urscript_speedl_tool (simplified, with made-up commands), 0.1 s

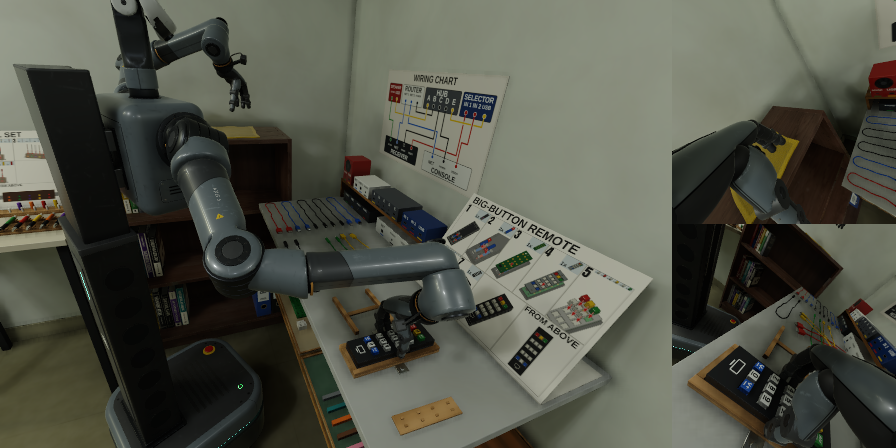R 154 523 510, 0 100 0, -38 0 93, 52, tips 16 10 124, 26 79 125, 6 79 124, -14 43 57. L -345 146 1225, 0 100 0, -15 0 -99, 96, tips 17 13 122, 29 -106 123, 6 -107 125, -18 -107 121. Camera 555, 3 44 90, 100 -6 0

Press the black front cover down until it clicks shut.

right: speedl(in_tool([0.000, 0.000, -0.039, 0.00, 0.00, 0.00]), a=5)
right: rq_move(155)
right: set_thumb([0.000, 0.000, 0.000])
right: set_index([0.000, 0.000, 0.000])
right: set_middle([0.000, 0.000, 0.000])
right: set_ring([0.000, 0.000, 0.000])
left: speedl(in_tool([0.001, 0.000, 0.000, 0.00, 0.00, 0.00]), a=5)
left: rq_move(0)
left: set_thumb([0.000, 0.000, 0.000])
left: set_index([0.000, 0.000, 0.000])
left: set_middle([0.000, 0.000, 0.000])
left: set_ring([0.000, 0.000, 0.000])
